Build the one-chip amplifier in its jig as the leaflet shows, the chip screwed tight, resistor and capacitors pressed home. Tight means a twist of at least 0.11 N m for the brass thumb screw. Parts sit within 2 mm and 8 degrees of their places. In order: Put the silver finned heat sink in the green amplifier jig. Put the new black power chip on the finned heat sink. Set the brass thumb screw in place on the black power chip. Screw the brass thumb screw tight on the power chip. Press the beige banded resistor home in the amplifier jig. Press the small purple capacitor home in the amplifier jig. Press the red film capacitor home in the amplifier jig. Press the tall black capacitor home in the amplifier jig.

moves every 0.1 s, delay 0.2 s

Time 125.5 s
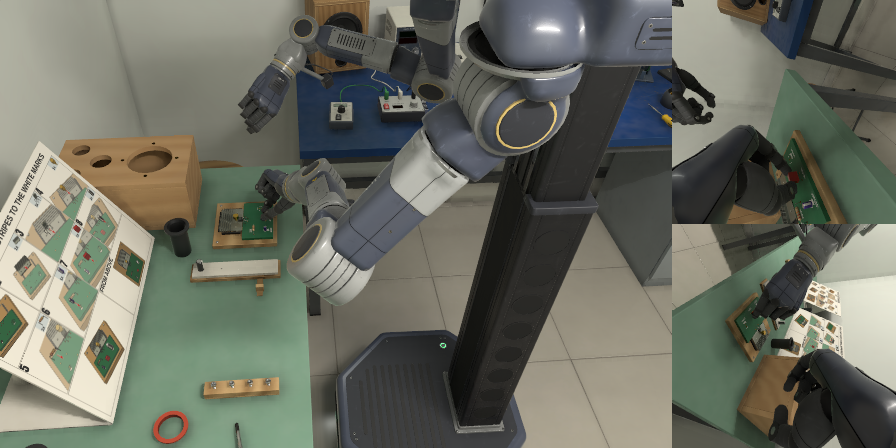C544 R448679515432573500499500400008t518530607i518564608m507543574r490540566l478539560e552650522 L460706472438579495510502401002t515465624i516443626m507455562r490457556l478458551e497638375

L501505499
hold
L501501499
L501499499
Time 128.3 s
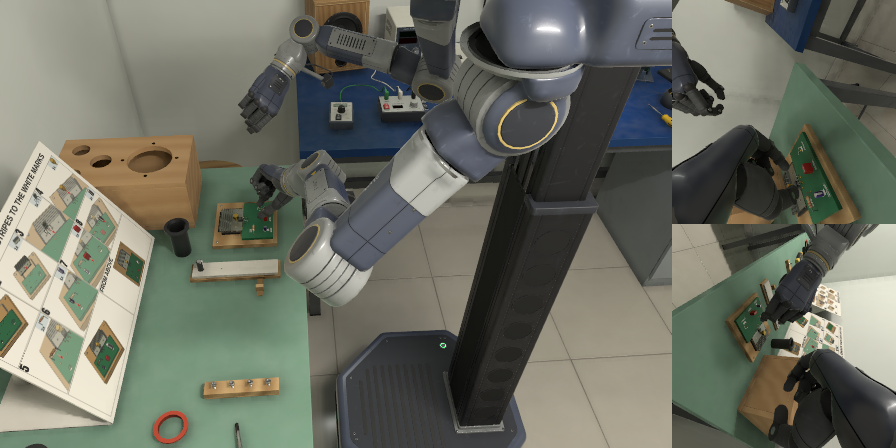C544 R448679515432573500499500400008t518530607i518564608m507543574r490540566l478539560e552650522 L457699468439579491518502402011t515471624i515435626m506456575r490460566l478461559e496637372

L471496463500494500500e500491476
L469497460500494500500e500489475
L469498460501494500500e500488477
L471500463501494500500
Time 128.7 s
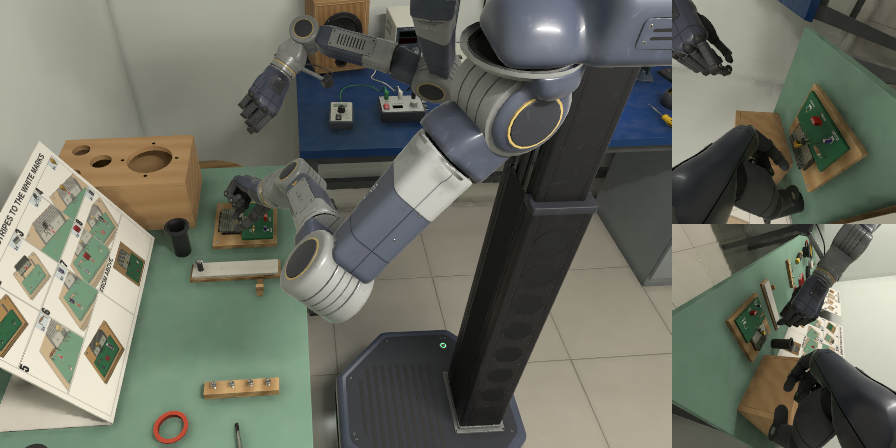C544 R448679515432573500499500400008t518530607i518564608m507543574r490540566l478539560e552650522 L444697452440579485527502404011t515471624i515435626m506456575r490460566l478461559e496633362

L474502466500494501500
L481506475500495501500
L487510483500494500500
L494513492500495500500
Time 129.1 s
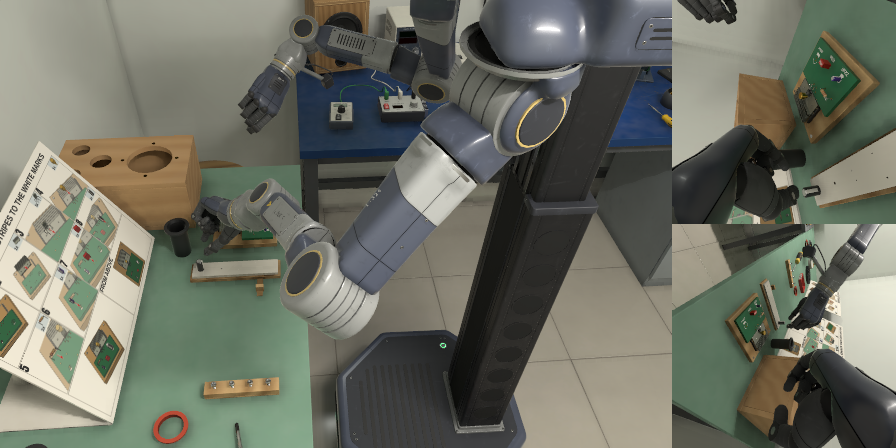C544 R448679515432573500499500400008t518530607i518564608m507543574r490540566l478539560e552650522 L433699438441579481535503406011t515471624i515435626m506456575r490460566l478461559e498630355

L499514497500496500500
L501513499500497500500
L501511500
L501507500500499501500
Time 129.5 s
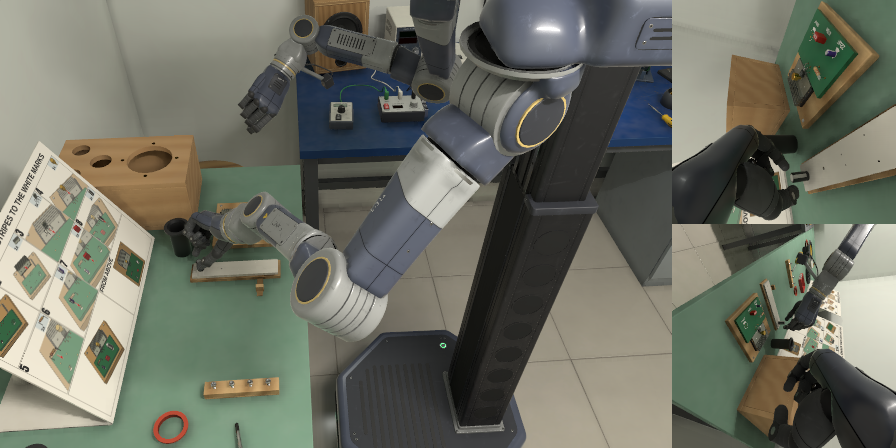C544 R448679515432573500499500400008t518530607i518564608m507543574r490540566l478539560e552650522 L431705436443579477541503409011t515471624i515435626m506456575r490460566l478461559e501635358

hold
hold
Lt500498500i500503500
Lt500495500i500505500
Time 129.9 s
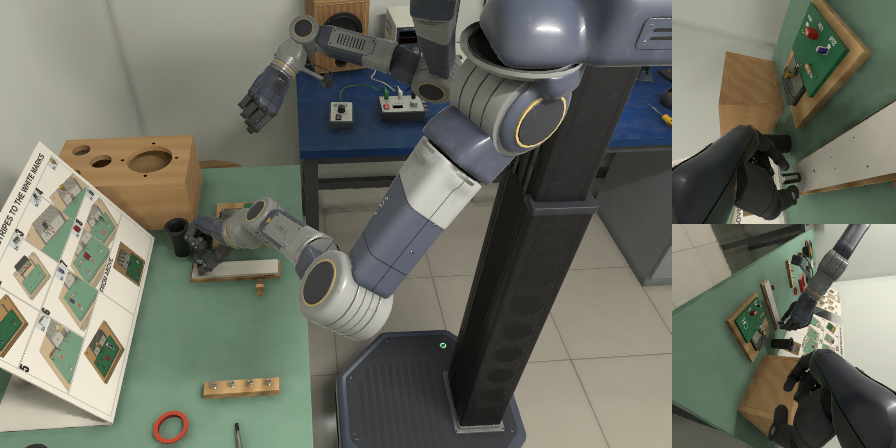C544 R448679515432573500499500400008t518530607i518564608m507543574r490540566l478539560e552650522 L431707436443579477542503409011t515471624i515435626m506456575r490460566l478461559e502636359

Li500506500
Lt500496500i501506500
Lt500496500i501506500
Lt500499499i500503499
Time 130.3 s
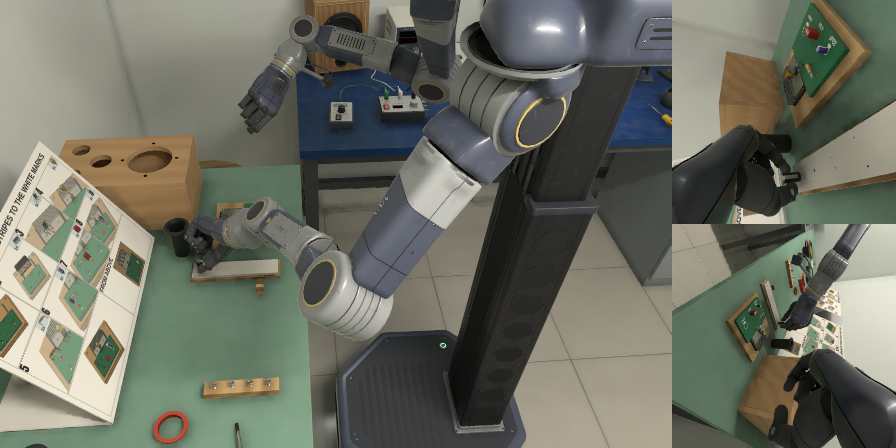C544 R448679515432573500499500400008t518530607i518564608m507543574r490540566l478539560e552650522 L431707436443579477542503409004t515467624i516440626m506456575r490460566l478461559e502636359

Lt501492497i501509496m500500498r500500499l501500499
L501500499t501485495i502514494m500500497r500500497l501500497
Lt502483494i503515494
Lm500500497r500500497l501500497
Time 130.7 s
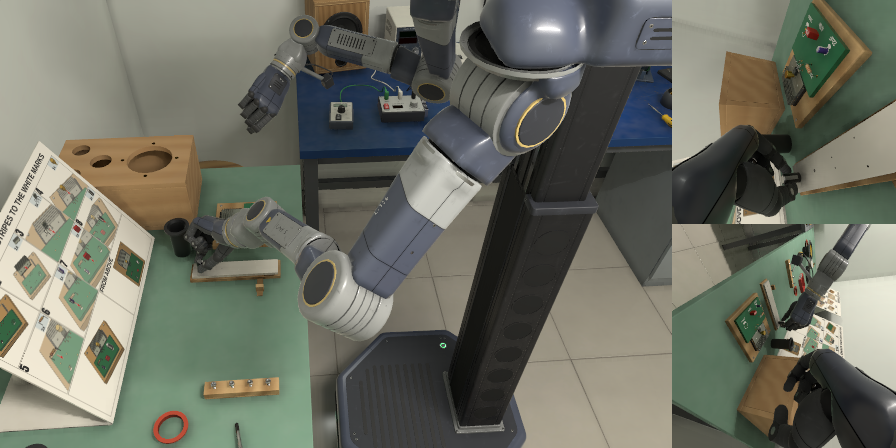C544 R448679515432573500499500400008t518530607i518564608m507543574r490540566l478539560e552650522 L431707436443579477542503409002t515466624i516443625m506456573r490460565l479461558e502636359

Lm500500497r500500497
Li502515494m500500497l500500498
Lm500500497r500500497l500500498
hold
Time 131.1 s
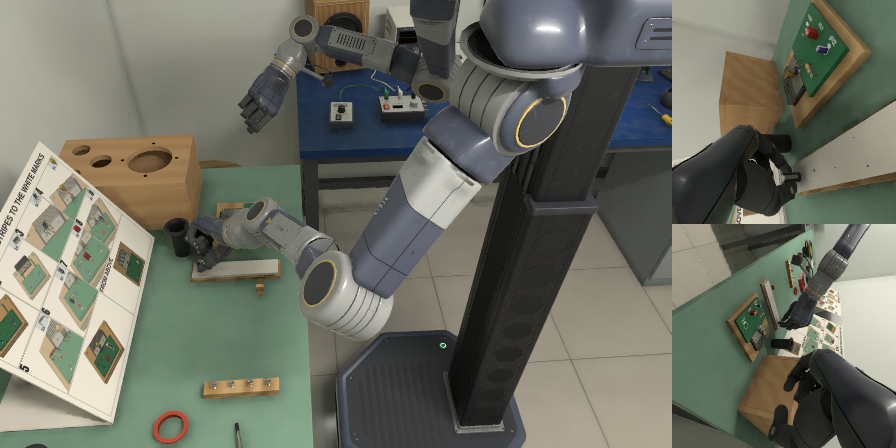C544 R448679515432573500499500400008t518530607i518564608m507543574r490540566l478539560e552650522 L431707436443578477542503409001t515465624i517443625m506456569r490460561l479461555e502636359

L501495499m500500497r500499497l500499498
L502489500
L502485501m500500497l500499498
L503483503m500500497r499499499l500499499e491490497
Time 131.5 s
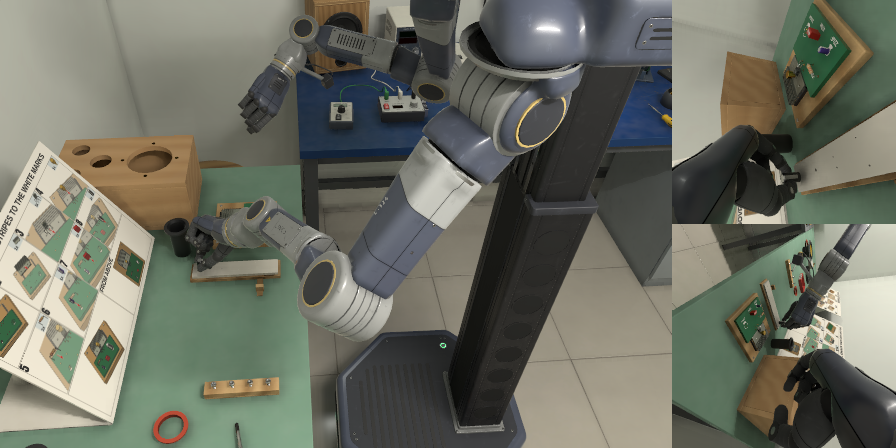C544 R448679515432573500499500400008t518530607i518564608m507543574r490540566l478539560e552650522 L431705436443579477542503409001t515465624i516443625m506455566r490459558l479460552e501636358

L507485509
L511488517
L516492526r500499499l500499499
L520495534
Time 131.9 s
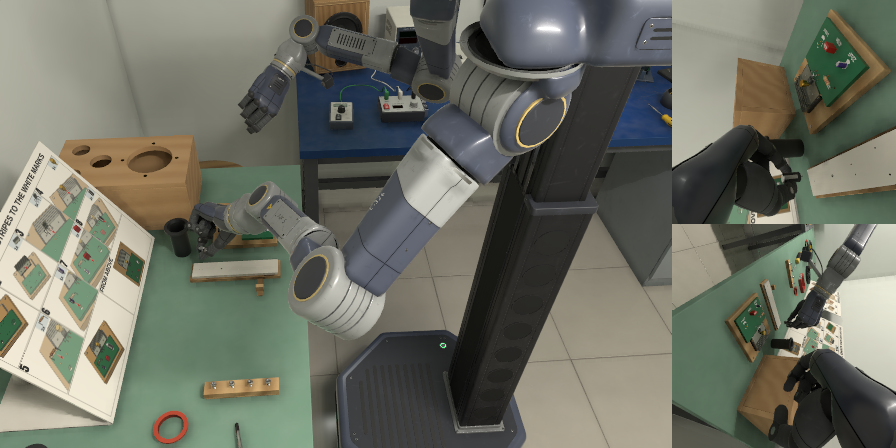C544 R448679515432573500499500400008t518530607i518564608m507543574r490540566l478539560e552650522 L434699440443579477542503409001t515465624i516443625m506455563r490459557l478459551e499633358

L523497538
L525499541e495508533
L525500541e494506536
L524501541e496505538
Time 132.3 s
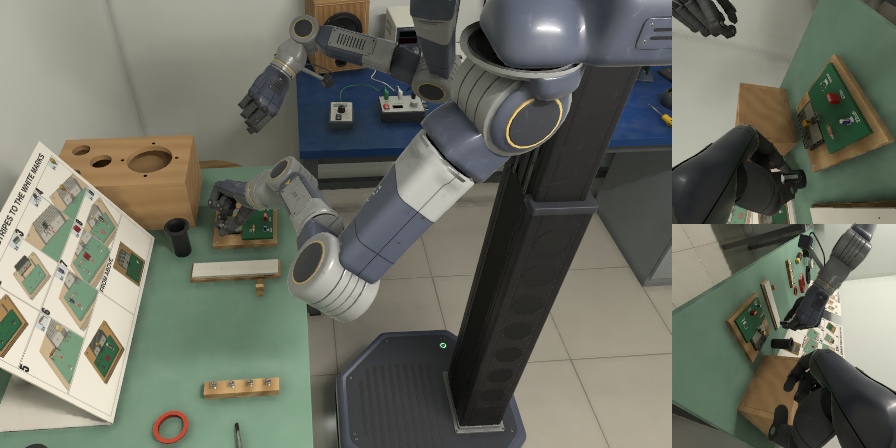C544 R448679515432573500499500400008t518530607i518564608m507543574r490540566l478539560e552650522 L443697456443579476542503409001t515465624i516443625m506455563r490458556l478458551e497637370

L524501539
L523502536500499500500
L519504529
L514507522
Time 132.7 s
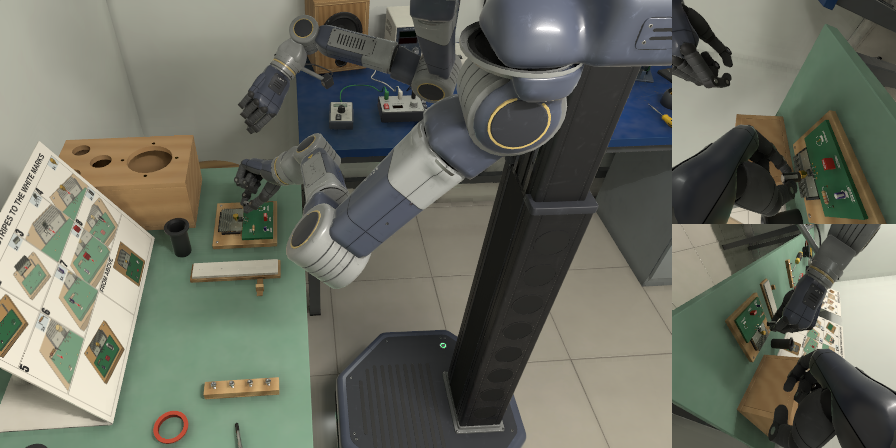C544 R448679515432573500499500400008t518530607i518564608m507543574r490540566l478539560e552650522 L453698474443579476543503410001t515465624i516443625m506455563r490458556l478458551e497639386

L508510513
L505511506
L502508501
hold
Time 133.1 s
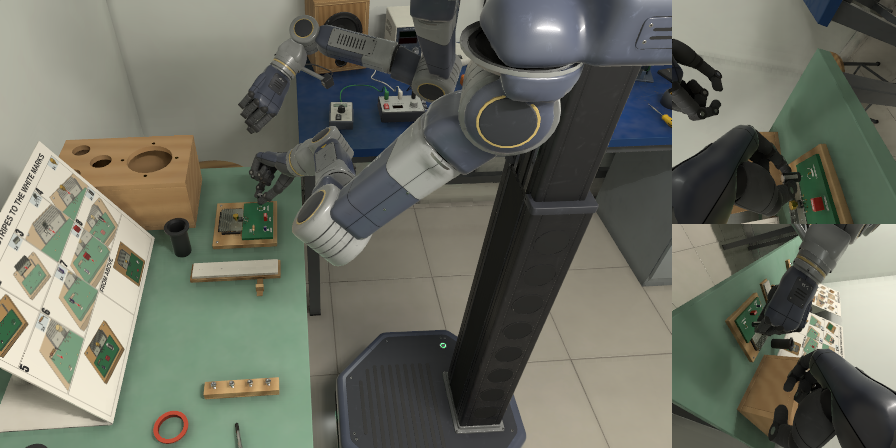C544 R448679515432573500499500400008t518530607i518564608m507543574r490540566l478539560e552650522 L457703481443579475543503410001t515465624i516443625m506455563r490458556l478458551e498640394

hold
L500499499502502500500
L499500499503503499500
L499501498502502498500
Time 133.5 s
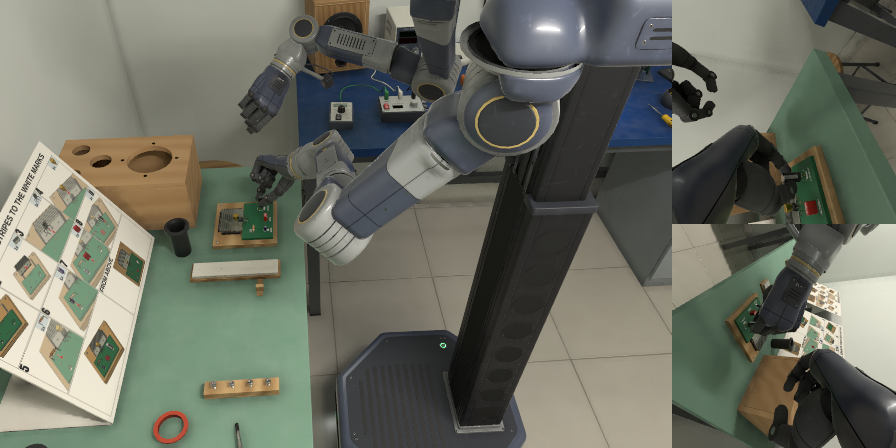C544 R448679515432573500499500400008t518530607i518564608m507543574r490540566l478539560e552650522 L456703481443579477542504409001t515465624i516443625m506455563r490458556l478458551e498640393

L500502499
L500503499501500500500
L501504499
L501505499
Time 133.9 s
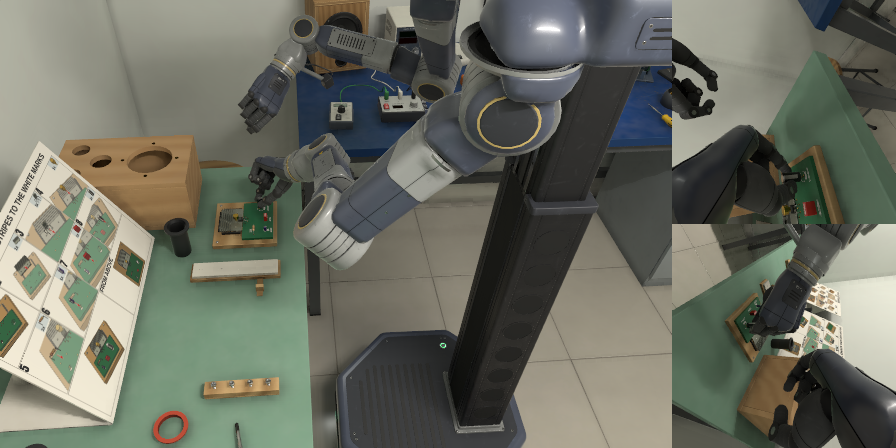C544 R448679515432573500499500400008t518530607i518564608m507543574r490540566l478539560e552650522 L456705481444580480540505409001t515465624i516443625m506455563r490458556l478458551e498640392

L501506499
hold
Lt504484495r500499500
L501500499
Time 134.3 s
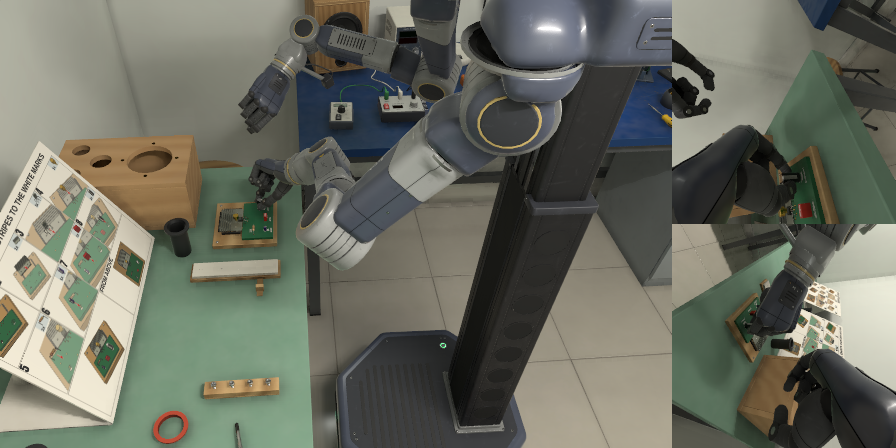C544 R448679515432573500499500400008t518530607i518564608m507543574r490540566l478539560e552650522 L456706481444580480540505409001t514465623i516443625m506455563r490458556l478458551e499641392

L501498499e496497500
hold
hold
hold
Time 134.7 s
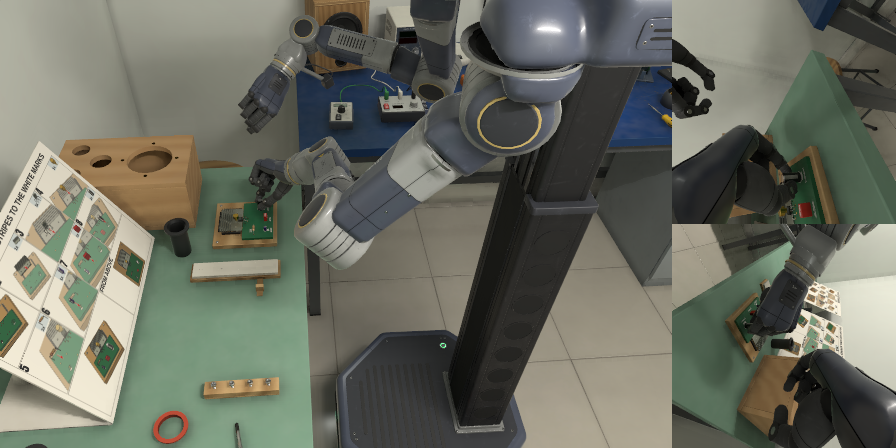C544 R448679515432573500499500400008t518530607i518564608m507543574r490540566l478539560e552651522 L456706481444580480540505409001t516465624i516443625m506455563r490457556l478458551e498640392

Lt502488496i501511496
Lt501496499i501504499
Lt500501500i500499500
Lt500502500i500498500
Lt500503500i499497500
hold
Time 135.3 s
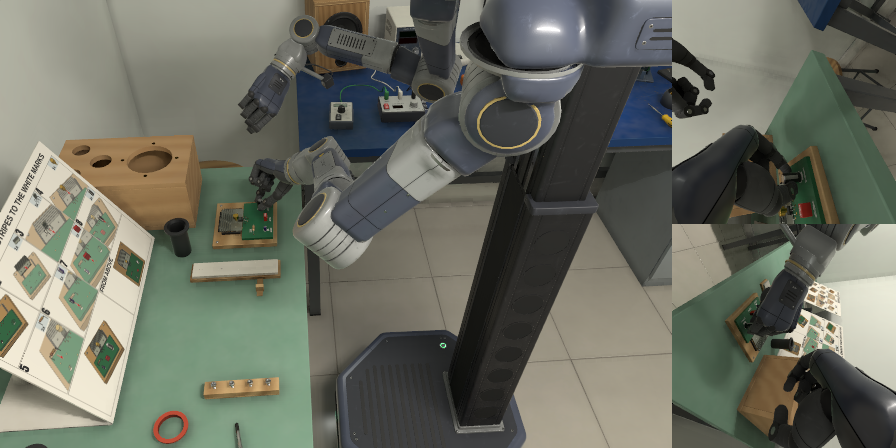C544 R448679515432573500499500400008t518530607i518564608m507543574r490540566l478539560e552650522 L456706481444580480540505409004t515467624i516441625m506455563r490457556l478458551e498640392

L501499499i500498500
Li500498500m500501504r500501504l500501501
Lt500501500i500498500l501502505
Lm500502505r500503504l500502504
Li500499500m500500506r500501505l501502506
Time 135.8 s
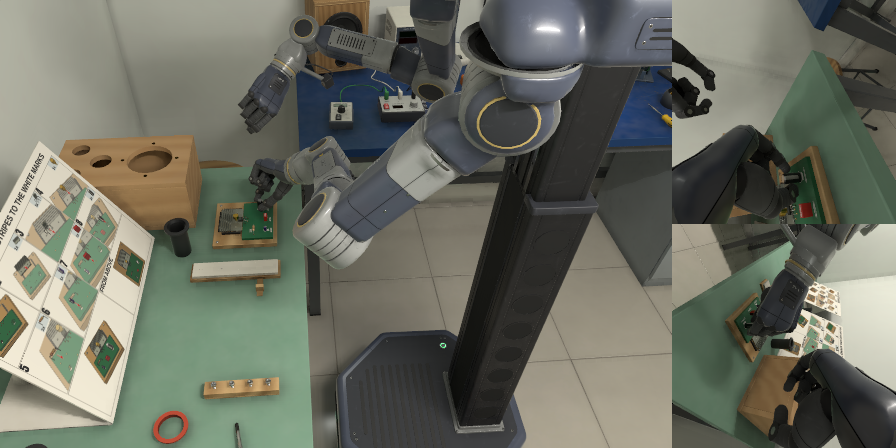C544 R448679515432573500499500400008t518530607i518564608m507543574r490540566l478539560e552650522 L456706481444580480540505409007t515469624i516437625m506457566r490458559l478459552e498640392

Lr500501505
Lm500499504r500500504l501500504
L501498499t500505500i500496500
L501494499t500506500i499495500m500500502r500500501l500500501
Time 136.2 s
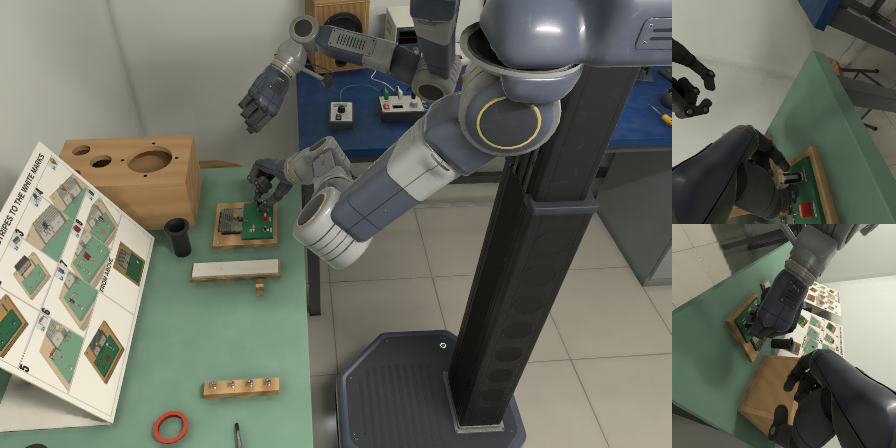C544 R448679515432573500499500400008t518530607i518564608m507543574r490540566l478539560e552650522 L456706481444580480540505409008t515470624i516436625m506457572r490460565l479461559e498640392

L501488499
L502484498
L504481495i500499500
L508478490
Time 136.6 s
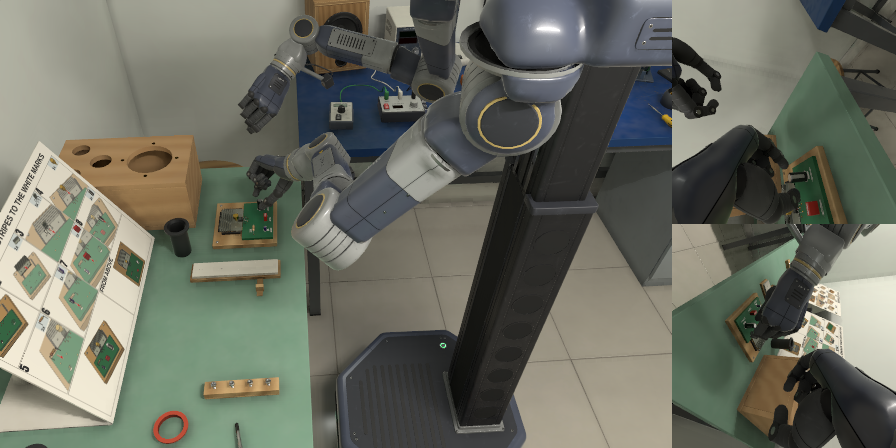C544 R448679515432573500499500400008t518530607i518564608m507543574r490540566l478539560e552650522 L456701481444580480540505409016t515475624i515432625m506457574r490460566l479461560e497640391

L513474485
L518472479e501500477
L522470474
L524469472
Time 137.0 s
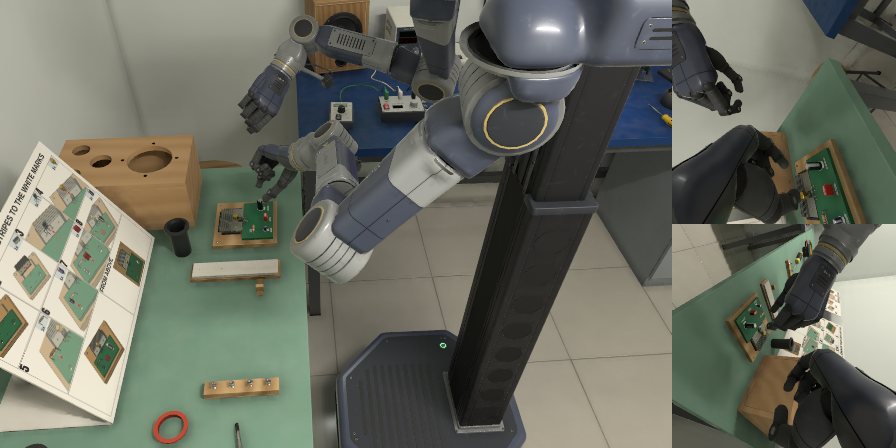C544 R448679515432573500500500400008t518530607i518564608m507543574r490540566l478539560e552650522 L461691475444580480540506409017t515476624i515431625m506457574r490460566l479461560e498640383

L523471472
L515482482
L506494493
hold
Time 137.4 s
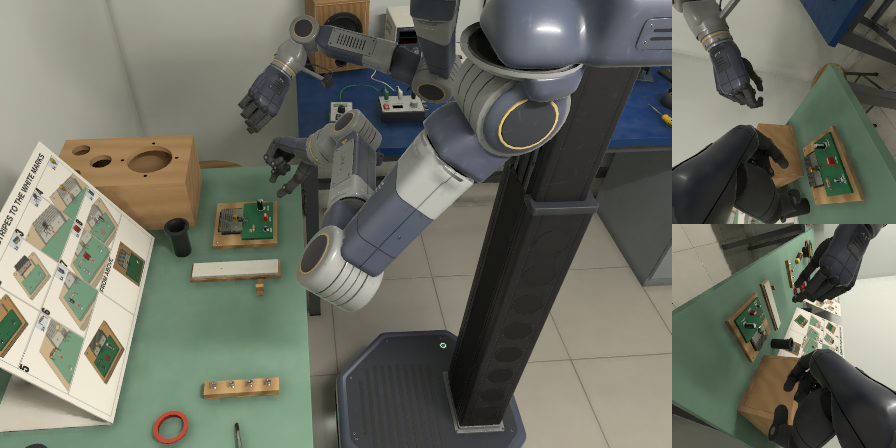C544 R448679515432573500500500400008t518530607i518564608m507543574r490540566l478539560e552650522 L470679464444580481540506409017t515476624i515431625m506457574r490460566l479461560e500641372

hold
L501499500
hold
hold
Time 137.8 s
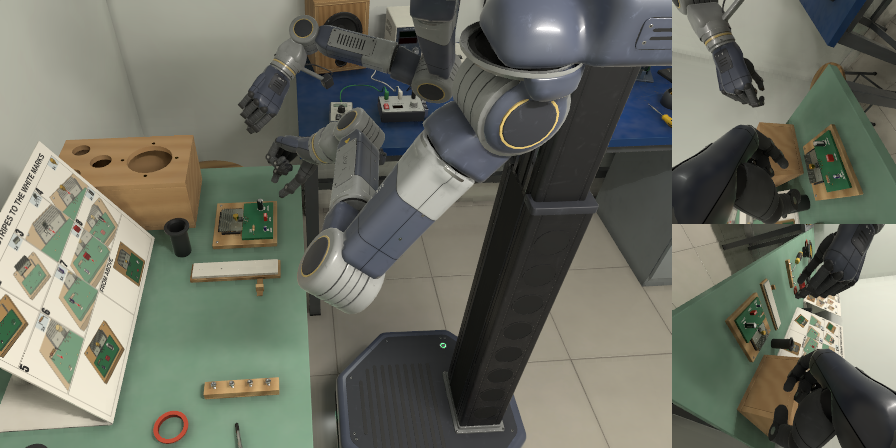C544 R448679515432573500499500400008t518530607i518564608m507543574r490540566l478539560e552650522 L470679464444580480540505409017t515476624i515431625m506457574r490460566l479461560e500641373

hold
hold
hold
hold
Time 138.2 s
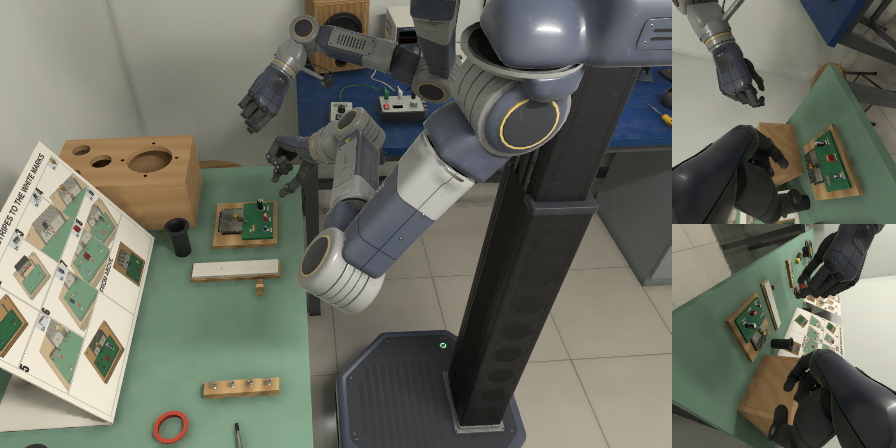C544 R448679515432573500499500400008t518530607i518564608m507543574r490540566l478539560e552650522 L470679464444580480540505409017t515476624i515431625m506457574r490460566l479461560e500641373

hold
hold
hold
hold
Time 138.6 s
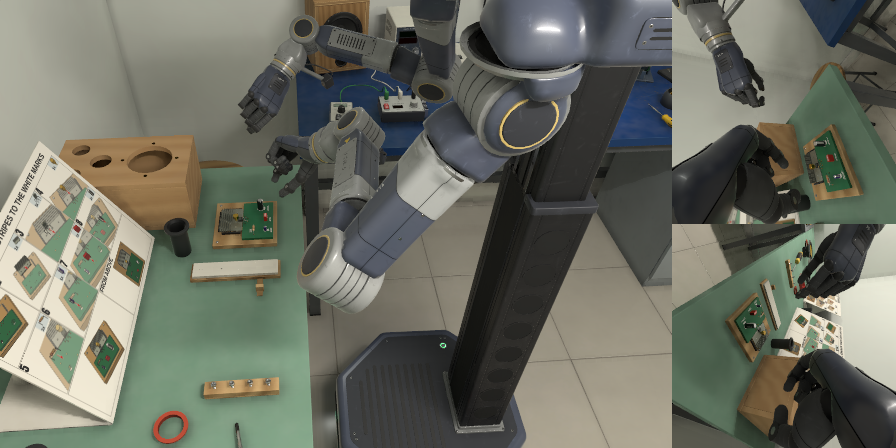C544 R448679515432573500499500400008t518530607i518564608m507543574r490540566l478539560e552650522 L470679464444580480540505409017t515476624i515431625m506457574r490460566l479461560e500641373

done
